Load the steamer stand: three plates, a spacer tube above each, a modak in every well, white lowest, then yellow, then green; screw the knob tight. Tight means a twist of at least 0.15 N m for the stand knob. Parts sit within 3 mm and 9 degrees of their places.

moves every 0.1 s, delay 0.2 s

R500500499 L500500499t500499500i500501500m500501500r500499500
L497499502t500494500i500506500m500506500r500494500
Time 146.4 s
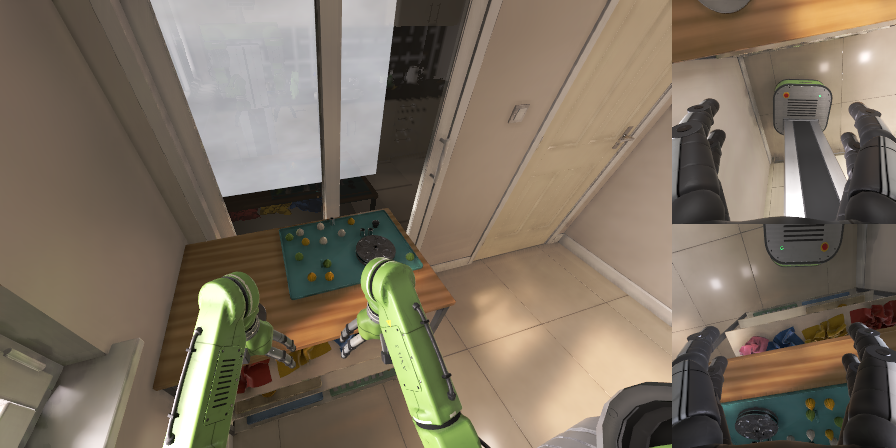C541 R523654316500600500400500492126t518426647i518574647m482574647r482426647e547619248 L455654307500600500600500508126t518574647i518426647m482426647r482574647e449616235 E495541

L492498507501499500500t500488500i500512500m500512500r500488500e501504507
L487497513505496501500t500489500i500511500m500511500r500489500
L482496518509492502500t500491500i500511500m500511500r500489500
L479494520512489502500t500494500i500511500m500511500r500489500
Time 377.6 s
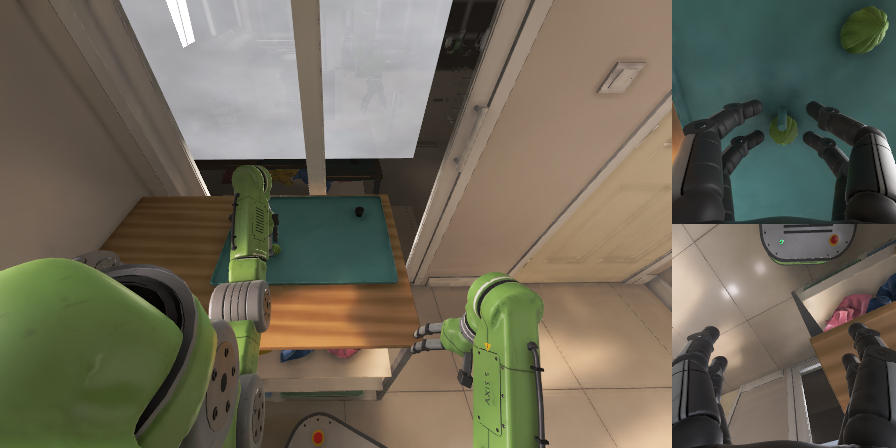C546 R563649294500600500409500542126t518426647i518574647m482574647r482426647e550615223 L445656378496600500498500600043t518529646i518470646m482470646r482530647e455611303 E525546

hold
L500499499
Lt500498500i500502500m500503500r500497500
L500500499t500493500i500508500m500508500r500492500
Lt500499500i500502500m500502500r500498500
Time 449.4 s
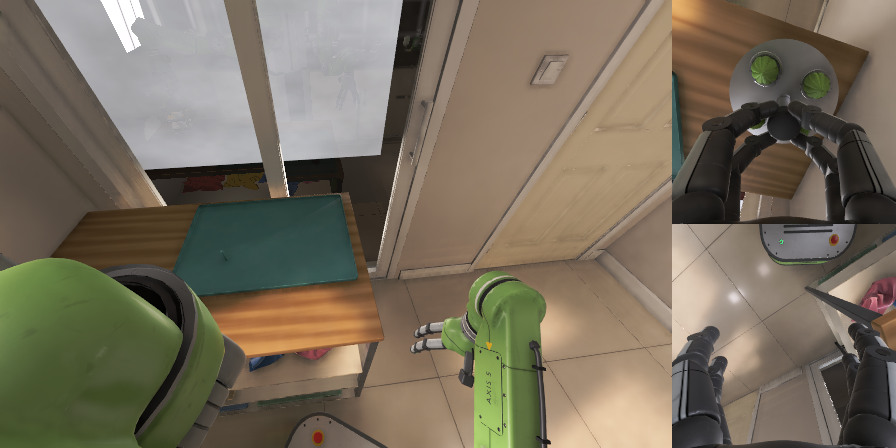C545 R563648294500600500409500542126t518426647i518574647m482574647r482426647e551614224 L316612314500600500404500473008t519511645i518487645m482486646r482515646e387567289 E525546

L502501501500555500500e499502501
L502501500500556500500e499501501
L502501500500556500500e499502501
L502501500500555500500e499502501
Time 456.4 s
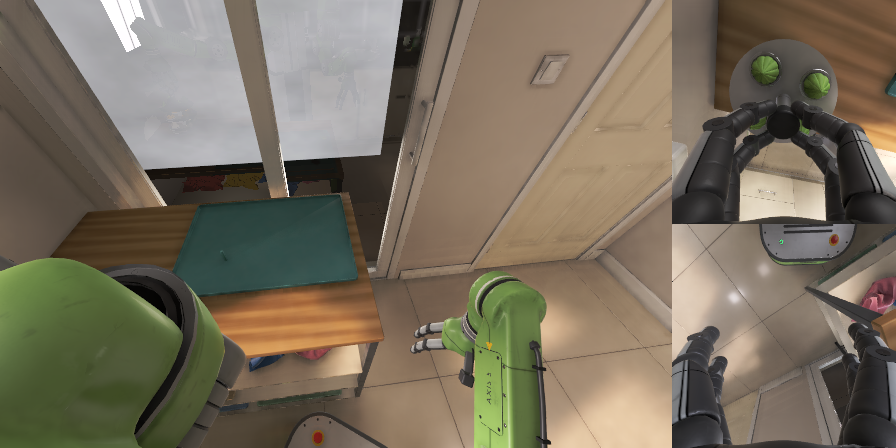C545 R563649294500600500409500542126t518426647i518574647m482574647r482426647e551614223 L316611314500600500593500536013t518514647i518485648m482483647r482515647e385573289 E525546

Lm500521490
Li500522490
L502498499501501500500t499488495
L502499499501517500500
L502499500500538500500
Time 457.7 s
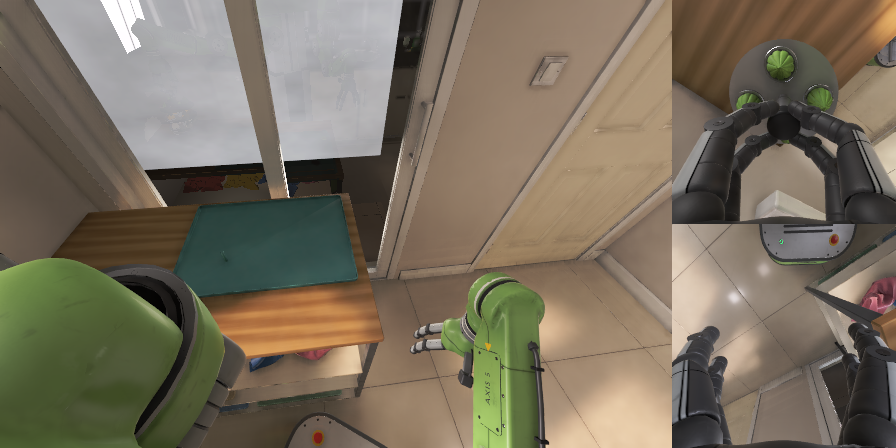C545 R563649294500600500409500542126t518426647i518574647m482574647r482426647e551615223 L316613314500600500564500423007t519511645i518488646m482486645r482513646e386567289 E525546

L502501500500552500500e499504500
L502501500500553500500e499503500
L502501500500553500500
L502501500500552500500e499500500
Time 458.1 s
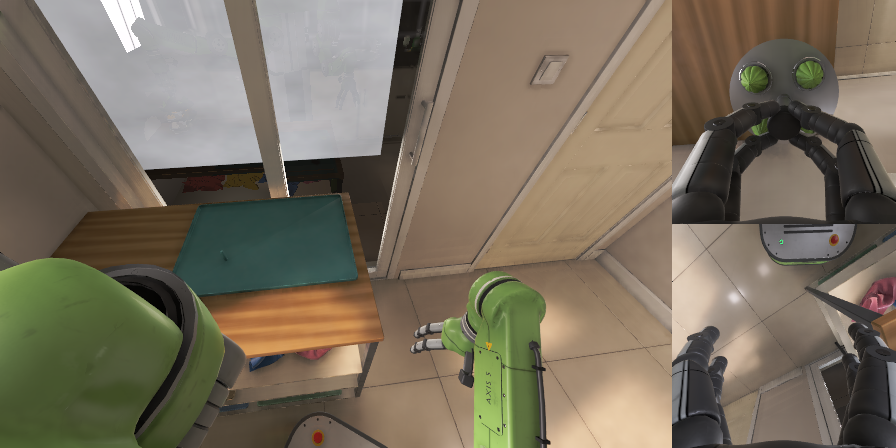C545 R563649294500600500409500542126t518426647i518574647m482574647r482426647e551614224 L316612314500600500490500400007t519511646i518488646m482487645r482513646e387567289 E525546

L502501500500552500500e498504501
L502501500500553500500t499488494i501521489m501520491r501479490e498503501
L502501500500553500500e499501500
L502501500500552500500e499501500
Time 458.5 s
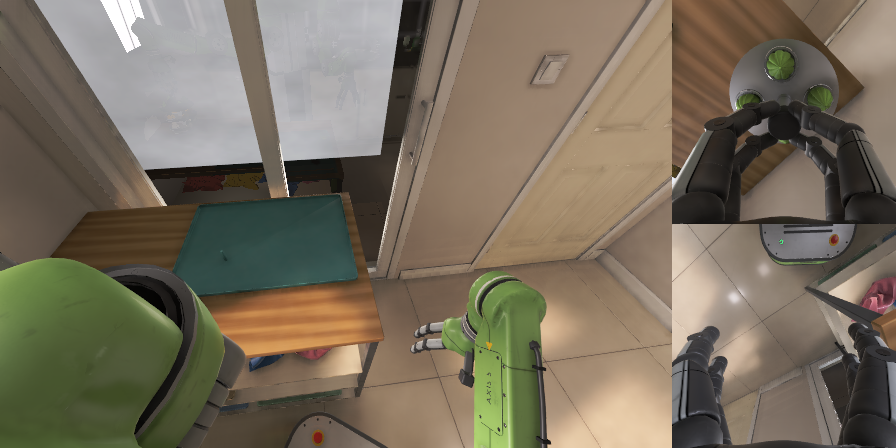C545 R563648294500600500409500542126t518426647i518574647m482574647r482426647e551614224 L316612314500600500423500437007t519511646i518488646m482487645r482513646e387567289 E525546

L502501500500552500500t499487494i501521490m501519492r501479490e499502501
L502501500500553500500e499502501
L502501500500553500500e499501501
L502501500500553500500e499501501
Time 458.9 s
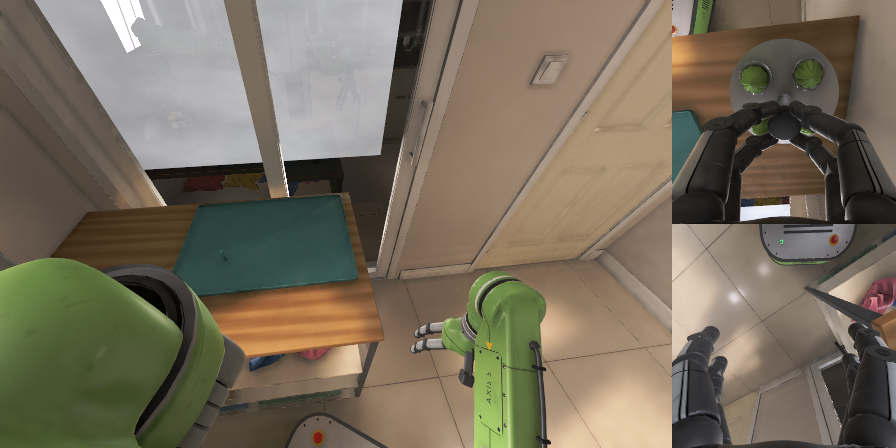C545 R563648294500600500409500542126t518426647i518574647m482574647r482426647e551614224 L316612314500600500400500510007t519511645i518488646m482487645r482514646e387567289 E525546

L502501500500553500500e499500501
L502501501500551500500e500500501
L502501501500535500500
Li501522489m501518492r501478490
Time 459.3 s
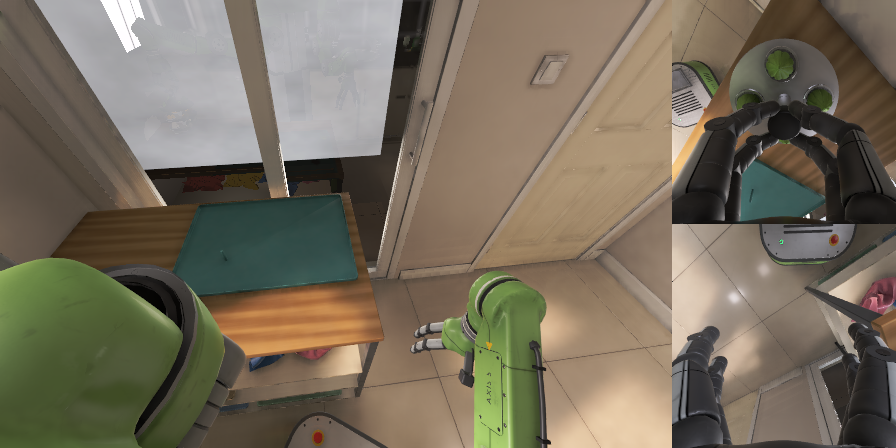C545 R563649294500600500409500542126t518426647i518574647m482574647r482426647e551614224 L316612314500600500437500578007t519511645i518488646m482487645r482514646e387567289 E525546

L502501500500503500500
hold
hold
L502501500500516499500i501522489m501518492r501478490e498503501
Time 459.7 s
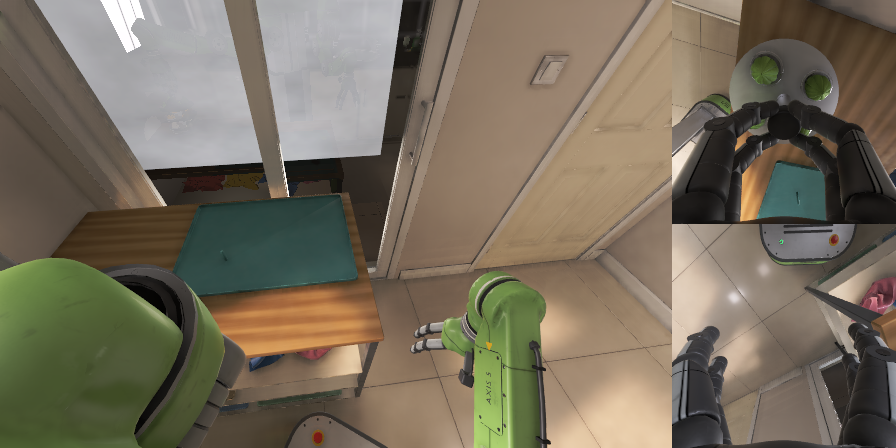C545 R563649294500600500409500542126t518426647i518574647m482574647r482426647e551614224 L316612314500600500464500593007t520511645i518487646m482488645r482514646e387567289 E525546

L502501500500532499500i501522489m501518492r501478490
L502501500500538500500m500519491r500479490e500502500
L502501500500536500500
L502501501500523500500e499503500
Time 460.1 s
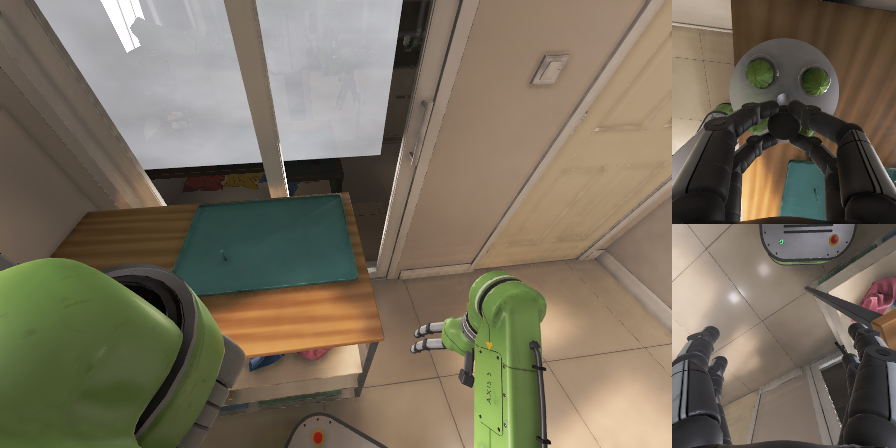C545 R563648294500600500409500542126t518426647i518574647m482574647r482426647e551614224 L316612314500600500486500599007t520511645i518487646m482488645r482514646e386566289 E525546

L502501501
hold
hold
L502501501500510500500
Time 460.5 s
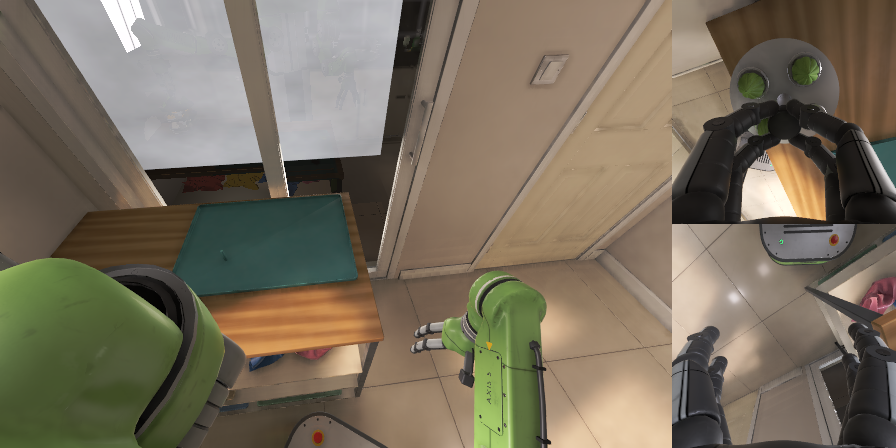C545 R563648294500600500409500542126t518426647i518574647m482574647r482426647e551614224 L316612314500600500520500598006t521509645i518487646m482489645r482513645e386567289 E525546

L502501501500517500500
L502501501500513499500
hold
hold
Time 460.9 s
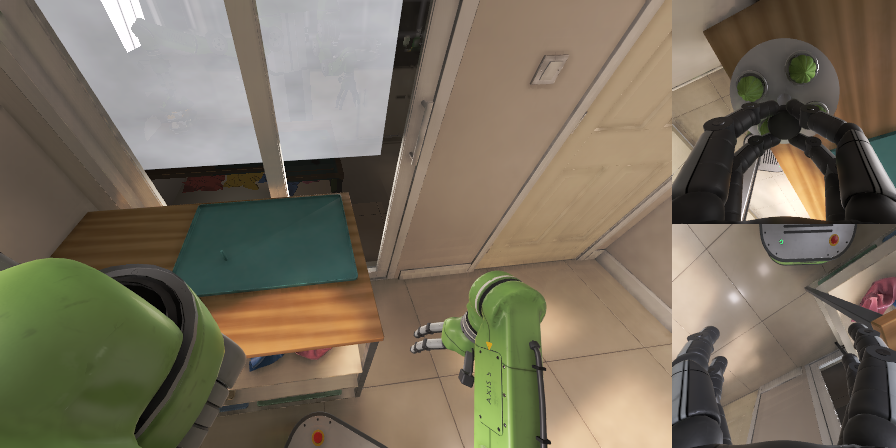C545 R563648294500600500409500542126t518426647i518574647m482574647r482426647e551614224 L316612314500600500532500595006t521509645i518487646m482490645r482513645e387566289 E525546

L501499500500500500500
hold
hold
hold
L501499499500500500500
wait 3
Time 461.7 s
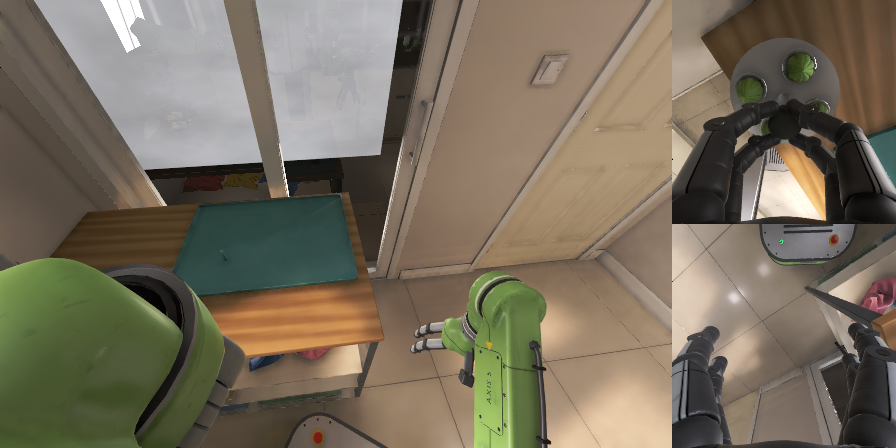C545 R563648294500600500409500542126t518426647i518574647m482574647r482426647e551614224 L316612314500600500535500594006t521509645i518487646m482490645r482513645e386566289 E525546

Lt498490495
Lt498493496i500518491m500514493r500483492
Lt498502499i500505496m500502498r500495497
L501499500t497513502i500492500m500489501r500508501
Lt498515502i500488501m500485502r500511501
Lt498516502i500487501m500485502r500512501
Lt499507501i500493501r500508501
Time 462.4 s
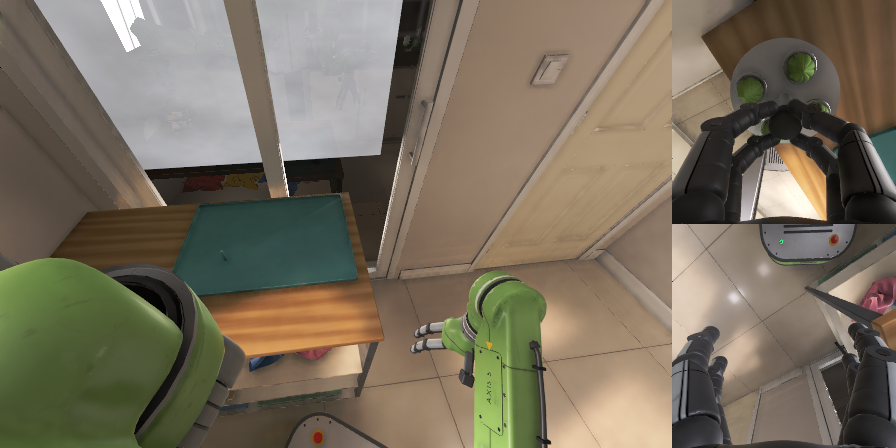C545 R563648294500600500409500542126t518426647i518574647m482574647r482426647e551614223 L316612314500600499534500594011t521512644i518485645m482487645r482515645e386565288 E525546

Lt499501500m500497500r500503500
Lm500501500r500500501
L502496499i500501500r500499500
L502490500501501500500
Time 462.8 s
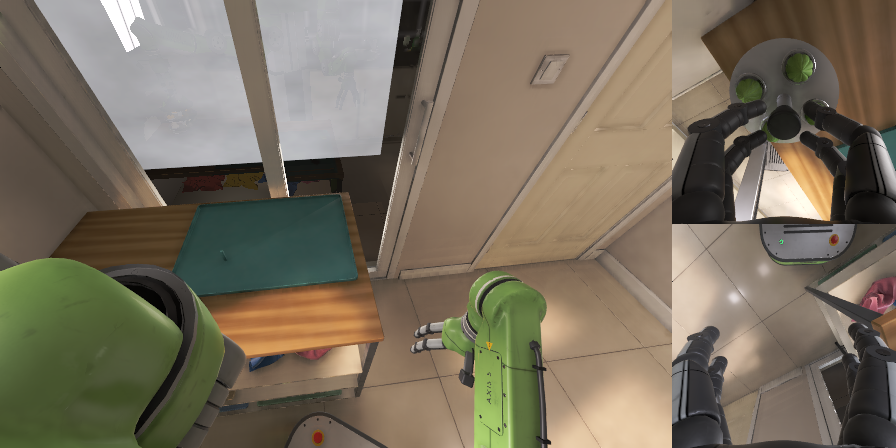C545 R563648294500600500409500542126t518426647i518574647m482574647r482426647e551614223 L316612314500600499535500594036t518526647i518474647m482474646r482526646e386565288 E525546

L507482507501499500500e501495504
L513475516500496500500e504492509
L520477527500492500500
L526484536500489500500
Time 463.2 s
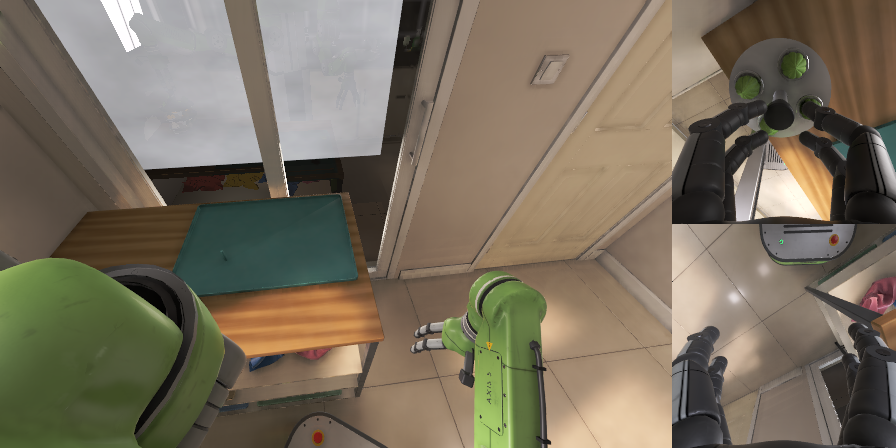C545 R563648294500600500409500542126t518426647i518574647m482574647r482426647e551614224 L317607316500600500534500594035t518525646i518475647m482475646r482525646e387564289 E525546

L530493540500488500500
L530497541500488500500
L529499539500488499500
L527499537500488499500
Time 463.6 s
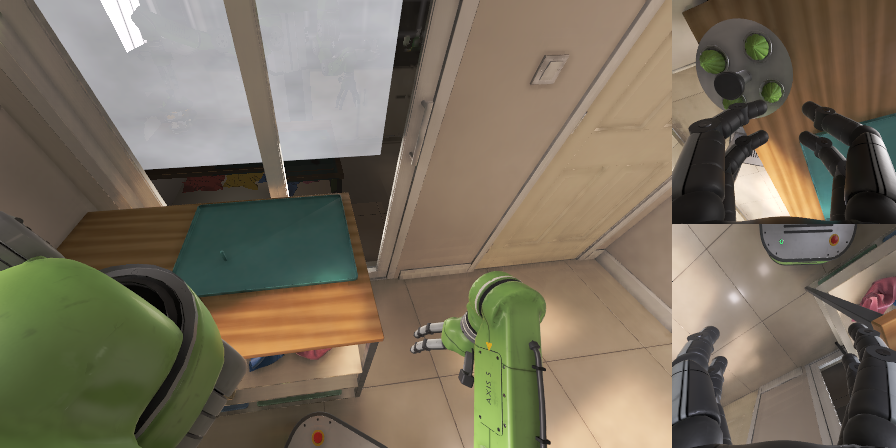C545 R563649294500600500409500542126t518426647i518574647m482574647r482426647e551614223 L328601332500600500519500598035t518525646i518475647m482475646r482525646e392562296 E525546

L522499529500491500500
L515499519500494500500
L508499509
L503499502
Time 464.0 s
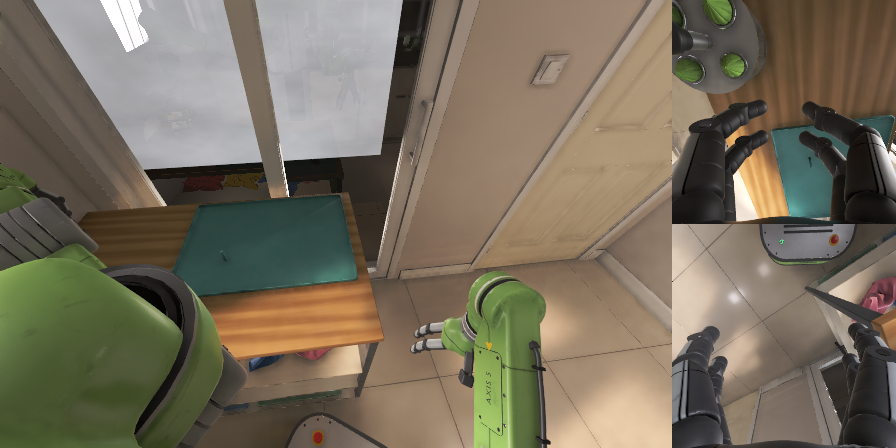C546 R563649294500600500409500542126t518426647i518574647m482574647r482426647e551614223 L338601346500600500503500600035t518525646i518475647m482475646r482525646e398564304 E525546

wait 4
L501499498
hold
L500499498
L500499498
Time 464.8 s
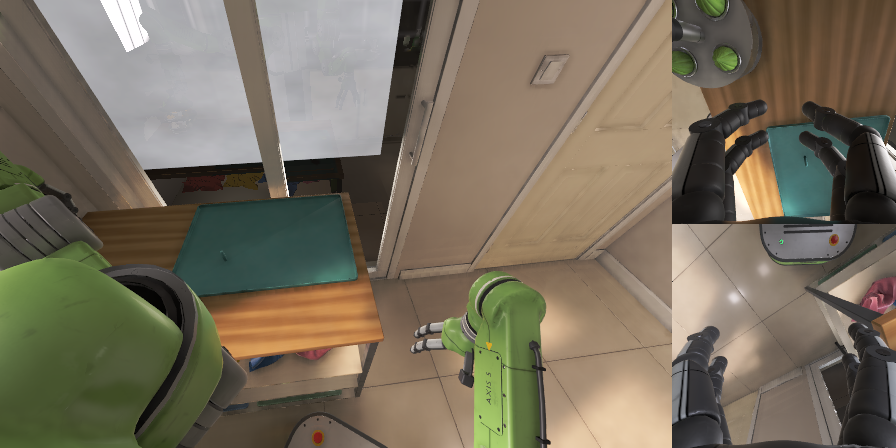C546 R563649294500600500409500542126t518426647i518574647m482574647r482426647e551614223 L339601348500600500502500600035t518525646i518475647m482475646r482525646e398564306 E525546

hold
hold
hold
hold
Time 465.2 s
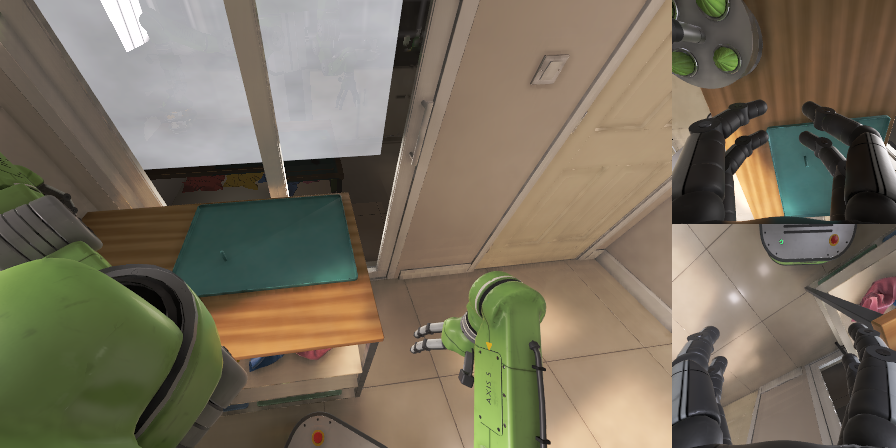C545 R563649294500600500409500542126t518426647i518574647m482574647r482426647e551614223 L339601348500600500502500600035t518525646i518475647m482475646r482525646e398564306 E525546

hold
hold
hold
hold
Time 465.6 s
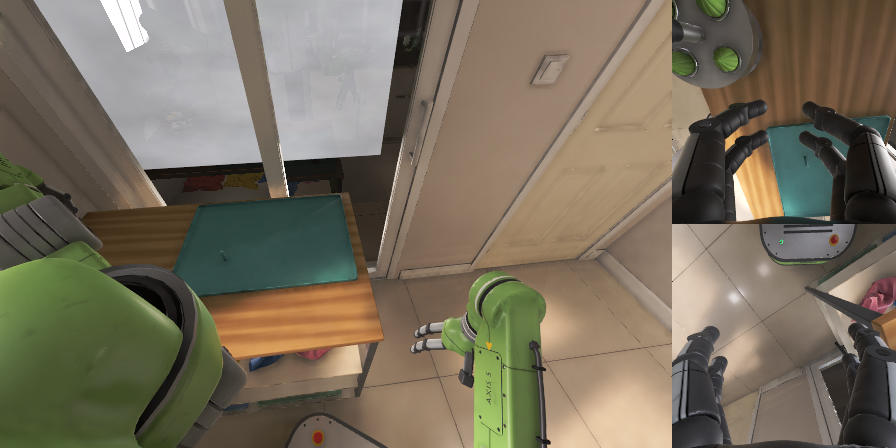C545 R563649294500600500409500542126t518426647i518574647m482574647r482426647e551614223 L339601348500600500502500600035t518525646i518475647m482475646r482525646e398564306 E525546

hold
hold
hold
hold
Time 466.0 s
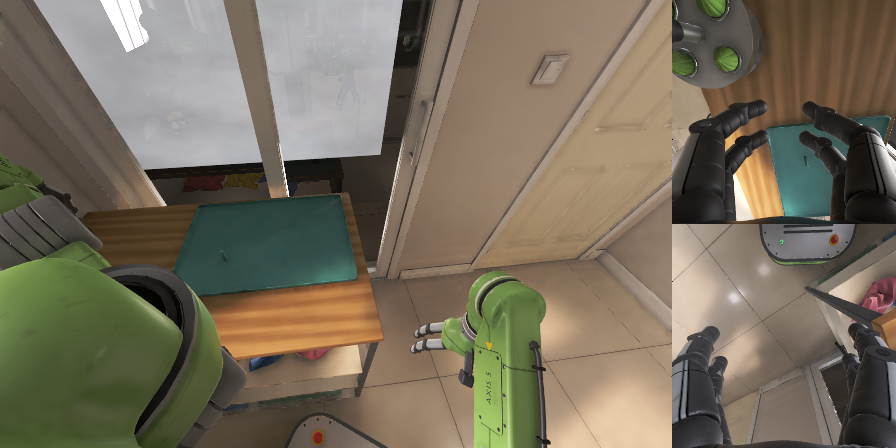C545 R563649294500600500409500542126t518426647i518574647m482574647r482426647e551614223 L339601348500600500502500600035t518525646i518475647m482475646r482525646e398564306 E525546

done
